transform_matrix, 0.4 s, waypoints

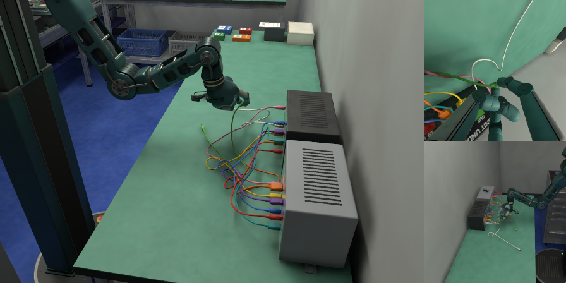R 565 116 957, 45 62 -64, 31 57 76, 20, tips 0 29 106, 11 6 154, -11 6 154. Base. Camera 660 -893 1488, -15 82 -56, 98 18 -1
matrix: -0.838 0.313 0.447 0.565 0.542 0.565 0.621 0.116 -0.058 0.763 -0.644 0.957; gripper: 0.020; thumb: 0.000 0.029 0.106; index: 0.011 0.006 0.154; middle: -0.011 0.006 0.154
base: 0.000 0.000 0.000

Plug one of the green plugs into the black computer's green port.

matrix: -0.432 0.566 0.702 0.591 0.902 0.287 0.324 0.098 -0.018 0.773 -0.634 0.961; gripper: 0.005; index: -0.004 -0.002 0.146; middle: 0.005 -0.003 0.145
